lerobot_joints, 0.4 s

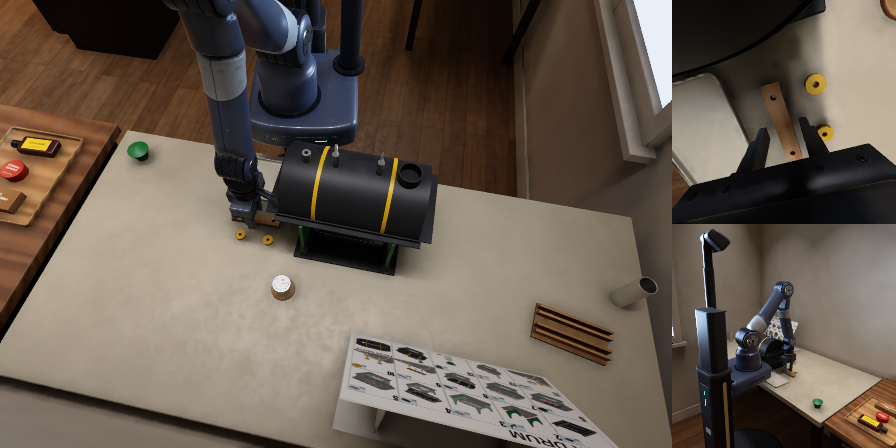R joints 14 48 117 -1 15 -94, 358 -73 787, -1 0 -100, 99 -15 -1, 44. Torso joints 521. Base. Camera 821 132 1630, -47 0 -88, -3 100 1
{"j1.pos": 13.5, "j2.pos": 47.8, "j3.pos": 117.2, "j4.pos": -1.4, "j5.pos": 15.4, "j6.pos": -93.7, "grip.pos": 40, "t1.pos": 520.9, "forward.pos": 0.0, "left.pos": 0.0, "turn_left.pos": 0.0}

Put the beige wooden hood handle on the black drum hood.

{"j1.pos": 13.6, "j2.pos": 49.9, "j3.pos": 116.8, "j4.pos": -1.6, "j5.pos": 13.7, "j6.pos": -93.5, "grip.pos": 40, "t1.pos": 520.9, "forward.pos": 0.0, "left.pos": 0.1, "turn_left.pos": 0.0}
